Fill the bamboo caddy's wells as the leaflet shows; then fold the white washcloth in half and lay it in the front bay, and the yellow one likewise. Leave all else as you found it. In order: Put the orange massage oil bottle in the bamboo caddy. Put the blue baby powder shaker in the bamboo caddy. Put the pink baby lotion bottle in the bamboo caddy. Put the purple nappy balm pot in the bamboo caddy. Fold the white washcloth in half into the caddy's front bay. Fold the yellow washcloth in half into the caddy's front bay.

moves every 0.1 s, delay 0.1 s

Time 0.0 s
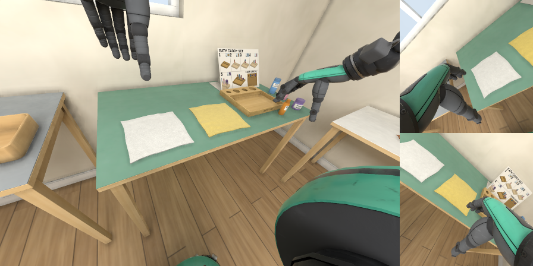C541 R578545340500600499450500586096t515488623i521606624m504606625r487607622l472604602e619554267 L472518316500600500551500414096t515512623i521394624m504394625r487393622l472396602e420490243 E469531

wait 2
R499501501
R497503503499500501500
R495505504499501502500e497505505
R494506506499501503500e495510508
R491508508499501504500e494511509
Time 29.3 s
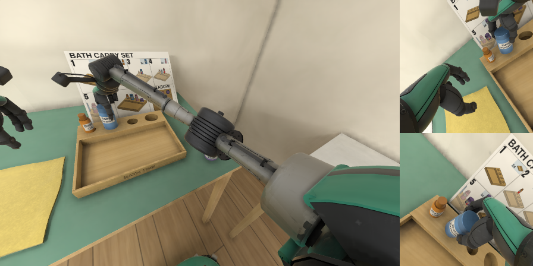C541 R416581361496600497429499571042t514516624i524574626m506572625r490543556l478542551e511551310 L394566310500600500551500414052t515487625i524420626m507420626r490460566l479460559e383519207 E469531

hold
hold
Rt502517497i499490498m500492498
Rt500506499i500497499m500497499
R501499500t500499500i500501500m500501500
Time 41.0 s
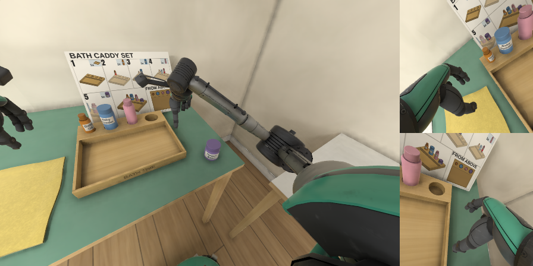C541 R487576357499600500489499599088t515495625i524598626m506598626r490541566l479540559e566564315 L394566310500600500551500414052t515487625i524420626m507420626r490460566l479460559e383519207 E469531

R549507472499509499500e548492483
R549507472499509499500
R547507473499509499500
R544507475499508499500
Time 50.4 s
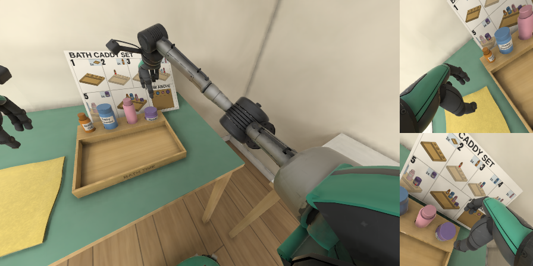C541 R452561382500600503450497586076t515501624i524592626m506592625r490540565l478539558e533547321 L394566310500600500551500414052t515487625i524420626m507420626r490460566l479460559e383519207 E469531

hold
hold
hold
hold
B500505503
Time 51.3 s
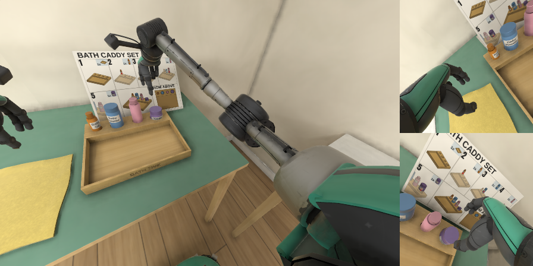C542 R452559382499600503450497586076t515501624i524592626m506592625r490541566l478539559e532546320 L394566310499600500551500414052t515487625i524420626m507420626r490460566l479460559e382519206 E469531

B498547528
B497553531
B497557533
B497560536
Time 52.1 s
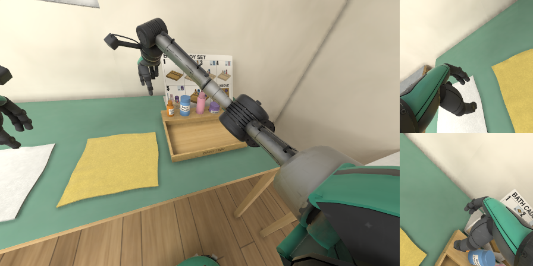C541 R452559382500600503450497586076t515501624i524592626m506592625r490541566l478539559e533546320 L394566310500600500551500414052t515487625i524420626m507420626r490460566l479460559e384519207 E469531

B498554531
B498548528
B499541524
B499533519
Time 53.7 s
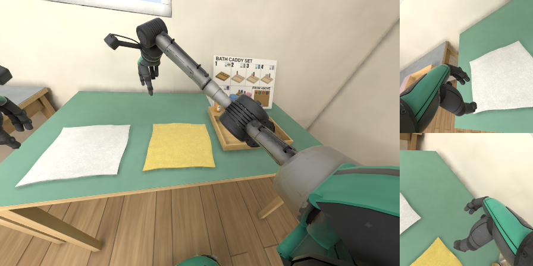C541 R452559382500600503450497586076t515501624i524592626m506592625r490541566l478539559e532546321 L394566310500600500551500414052t515487625i524420626m507420626r490460566l479460559e383519207 E469531

R496505492500501500500t500501500m500499500 L497504503500502500500t500501500i500499500m500499500
R491512484500503500500t500507500i500494500m500493500 L494510508500505500500m500498500
R484522474499504500500i500495500 L491516513500507500500
R479527466499505500500t500506500i499497500m500498500r500500499 L488520517500509500500t500501500i500499500
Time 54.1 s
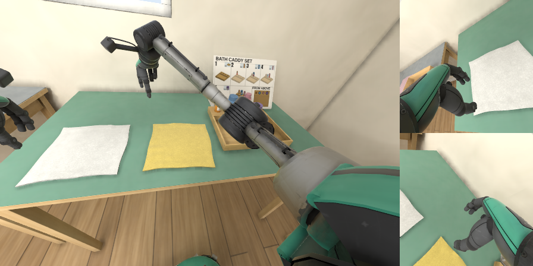C541 R450561379500600503451497587073t515503624i524591626m506590625r490541566l478539559e532548320 L393568312500600500548500412053t515487625i524419626m507419626r490460566l479460559e383520208 E469531

R477531462499506500500t500501500i500499500m500498500r500499500 L485524520500511500500
R477531461499507500500t500504500i500496500m500496500 L484525521501512500500
R477532460499507499500m500495500 L484526522501512500500
R477532460499506499500i500496500 L484525521501512500500
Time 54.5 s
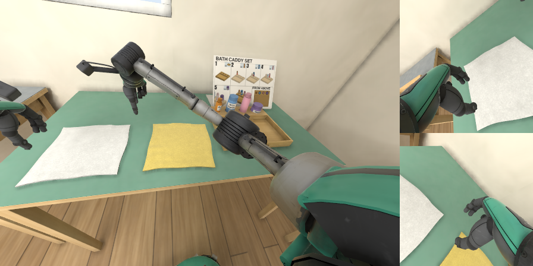C541 R441574363499600502459498591062t515508624i524587626m506585625r490540566l478539559e529556317 L387578320500600500534500406055t515488625i524418626m507418626r490460566l479460559e384525213 E469531

R477531461499506500500t500506500m500497500r500501500e484513489 L485524520501511500500e505511519
R479529464499506500500t501514499i499493500m500493499r500500497l501500498 L487521518501510500500
R484522471499504500500t500499500i500499500m500500499r500501500l501500500 L490516514501508500500
R489515480499503500500m500502500r500500501 L493511510501506501500
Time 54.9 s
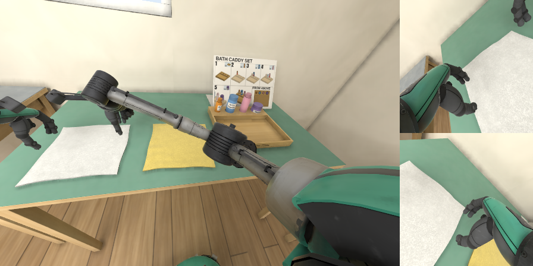C541 R432587347500600501468499595049t515516624i524582626m506580625r490540565l479540559e522562312 L380588329500600500518500402055t515488625i524418626m507418626r490460566l479460559e386530221 E469531

R495508490 L497505505
Rt500497500
R500499500 L500499500500500500500
hold
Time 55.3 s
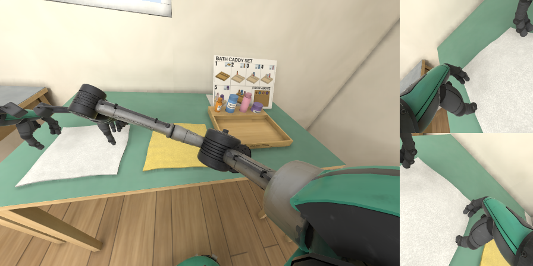C541 R429591342500600500471500596055t515512624i524582626m506582625r490540566l479539559e520564310 L379591331500600500512500401055t515488625i524418626m507418626r490460566l479460559e387532224 E469531

hold
R501506497 L500506496
R503512494 L501512493500499500500
R503514494500499500500 L501515492
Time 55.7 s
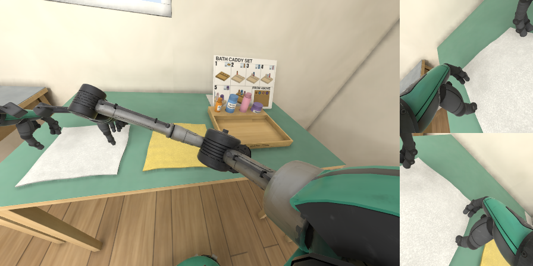C541 R428592341500600500471500596055t515512624i524582626m506582625r490540566l479539559e520565310 L378592331500600500512500401055t515488625i524418626m507418626r490460566l479460559e387533224 E469531

R502513496 L501514494
R501512498 L501513496
R501512499 L500511498
R501511499 L500510499
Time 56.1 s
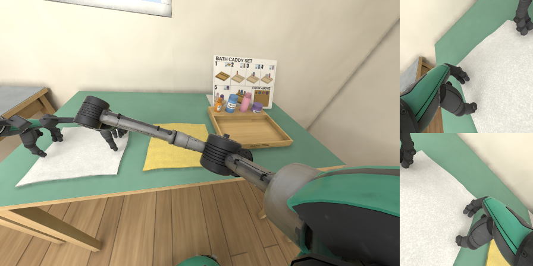C541 R429598340500600500470500595055t515512624i524582626m506582625r490540566l479539559e521568309 L379598328500600500513500401055t515488625i524418626m507418626r490460566l479460559e386535222 E469531

R501509499 L500509500
R500505500 L500505500
hold
hold
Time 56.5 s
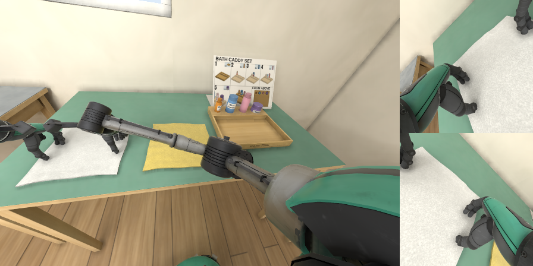C541 R429601340500600500470500595055t515512624i524582626m506582625r490540566l479539559e522570308 L379602328500600500513500401055t515488625i524418626m507418625r490460566l479460559e386536222 E469531

hold
Rt500505500i500495500m500495500 L500502500t500495500i500505500m500505500
hold
Lm500505500
Rt500501500i500495500m500495500 Lt500495500i500506500m500506500
Ri500495500 Li500506500
Rt500501500i500495500m500495500 Li500506500m500506500
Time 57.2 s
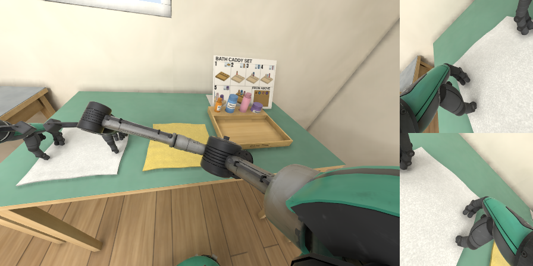C541 R429601340500600500470499595053t515511624i524579626m506580625r490540566l479539559e521569308 L379602328500600500513500401049t515486625i524423626m507422626r490460566l479460559e386536222 E469531

Rt500501500i500494500m499500500 Lt501495499i500507499m500506499
Li500507499m500506499
Rt500501500i500493500 Lt500495500i500507500m500506500
Rt500506500i499496499m500497500 Lt500495500m500505500
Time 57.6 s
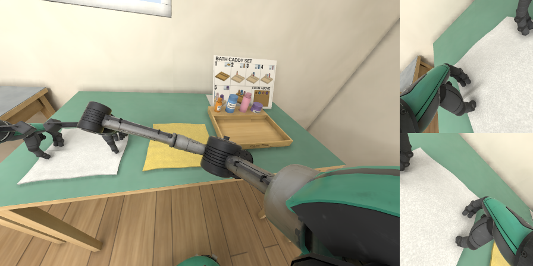C541 R429601340499600501470499595053t515511624i524577626m506580625r490540566l479539559e522569308 L379602328500600500513500401040t515483624i524429626m507427625r490460566l479460559e386536222 E469531

Rt501517498i499490498m500492498r500500498l500500498 Li500506500m500506500
Rt502528495i499485497m500487497r500500497 Lt500495500i500508499m500506499
Rt502530494i499484497m500486497l500500497 Lt500495500i500509499m499506499
Rt502524494i499485497m500488498r500500497 Lt500494500i500508499m499506500
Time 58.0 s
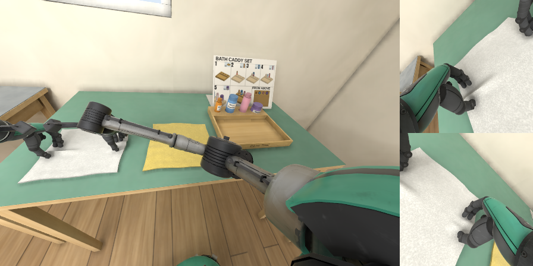C541 R429601340500600500470500595027t516528622i524569625m506570623r490540564l479540558e522569308 L379602328500600501513501401033t515480625i524434626m507432626r490460566l479460559e386536222 E469531

Rt501515496i498486497m500490498r500500497l501500498 Lt500494500i499507500m500505500
R501503499t500510497i498487497m500491498r500500497l501501498 Lt500493500i499507500m500505500
Rt500510496i499488497m499491498r500500497l500501498 Lt500493499i499508499m500506499
Rt500512496i499487497m499491498l500500498 Lt500492500i499510499m500506500
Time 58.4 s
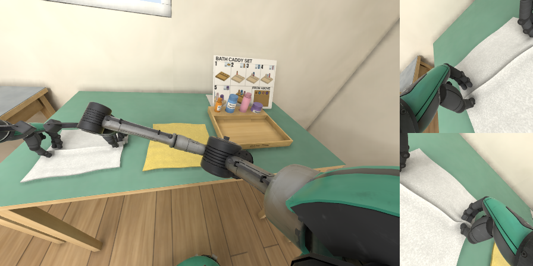C541 R429601340499600500470499595006t517540620i523561624m506562622r490540561l479540555e522570308 L379601328500600501513501401023t515476625i524438627m506437626r490460566l479460559e386536222 E469531

Rt501513495i499487497m499491498r500501497l500500498 L499503499t500493500i499510499m500506500
Rt501515494i498487496m500491497l500501498 Lt500493500i499505499m500506500
Rt501516494i498487496m500490497l500501498 Lt500492499i499503498m500507499
Rt501517494i497487496r500501499 Lt500491499m500507499
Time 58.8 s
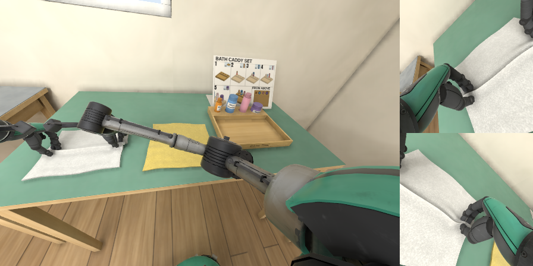C541 R429601340499600500470499595004t517539621i524558624m506559623r490541558l479541552e522570308 L379601328500600501513501401013t515471625i524445627m507442627r490460566l479460559e386536222 E469531

Rt501518493i497486496m500490496l500501499 Lt500493499m500503499
Ri497485495m499489495r499501499 Lt501486496i499507498m499507496r500500499
Rt501519492r499501499 Lt502476491i498513496m499511494r500500497l500500497
Rt501520492i498484494m499489495 Lt503469486i497516494m498515492
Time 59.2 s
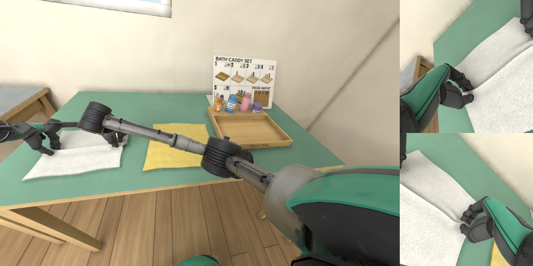C541 R429600340499600501470499595003t517539622i523557625m506557624r490542557l478542551e522570309 L379602328500600500513500401004t516467625i523448625m507446625r490460565l479460559e386536222 E469531

Rr500501499 Lt503471487m499512494r500500497
Rm500489495 Lr500500497l501499498
Rt501521491 Ll501499498
Lt502470487i494512495m498510495r500500497l501499498
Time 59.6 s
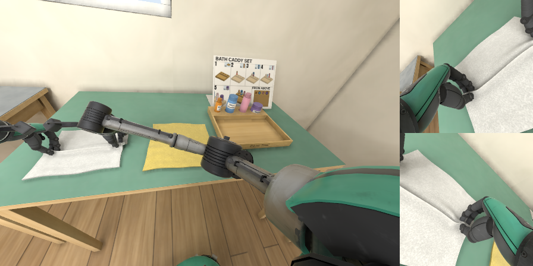C541 R429600340499600501470499595003t517539622i525556625m506557624r490543556l478542551e522569309 L378602328500600500513500401000t517465624i526451625m508449623r490460561l479460556e386536222 E469531

Lr500499497l500500498
R500502500t500518493i496486495 L500499501t501473489i494511495l500500498
R500496500t500516494i496487496m500491496 L499494501t501474490i495511496m498509496r500499497l500500498
R500490500t500515495 L499487501t502476491i496510496m498508496l500499498e500492499
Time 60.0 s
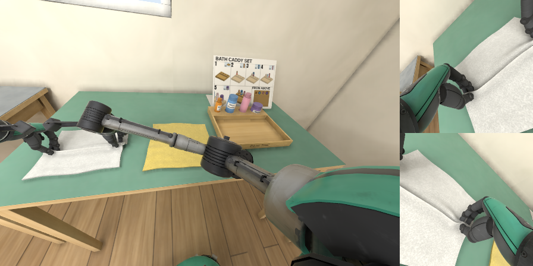C541 R429600340499600500470500595003t517539622i524557626m506557624r490543556l478542551e522569308 L379601328500600500513500401001t516466625i524450625m507450624r490459558l479459553e386536222 E469531

R500484500 L500482501t502476492m498507497r500499498e500490499
R500477499t500515495 L501477500i497510496m498507497r500499499l500499499e500489498
R500472499m499492497 L500472499t502476492r500498499
R500462501 L499462500
